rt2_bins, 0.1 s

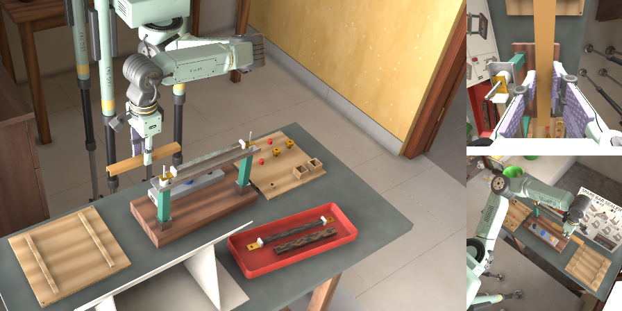R 618 -253 246, 0 0 -100, -100 -3 0, 22. Base. Camera 1525 -690 1166, -58 46 -67, 55 83 10

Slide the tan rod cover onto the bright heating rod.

0 133 142 138 128 128 128 220 128 128 128
